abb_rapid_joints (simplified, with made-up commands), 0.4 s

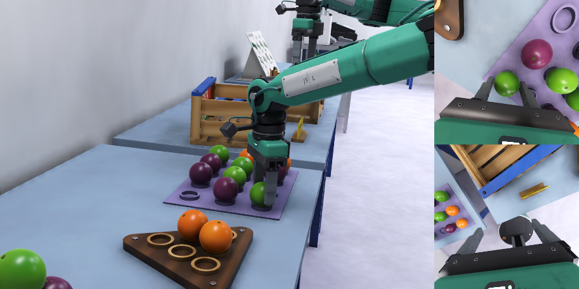R joints 93 10 -82 86 -87 99 -104, 576 52 265, 0 0 -100, 0 -100 0, 110. L joints 91 84 -113 104 85 -68 65, 463 545 38, 0 0 -100, 70 -71 0, 59. Torso joints 684. Camera 70 1473 415, 46 -85 -27, -87 -49 4
T_ROB_R: MoveAbsJ [93.2,10.1,-82.1,86.2,-87.4,98.7,-103.5], v10, fine, tool0;
T_ROB_R: g_MoveTo 110.0;
T_ROB_L: MoveAbsJ [90.5,84.0,-112.6,103.6,84.7,-68.3,65.4], v10, fine, tool0;
T_ROB_L: g_MoveTo 58.7;
Set_torso [683.9];

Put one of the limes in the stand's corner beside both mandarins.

T_ROB_L: MoveAbsJ [90.2,83.8,-112.6,103.3,84.8,-68.2,65.2], v10, fine, tool0;
T_ROB_L: g_MoveTo 53.2;
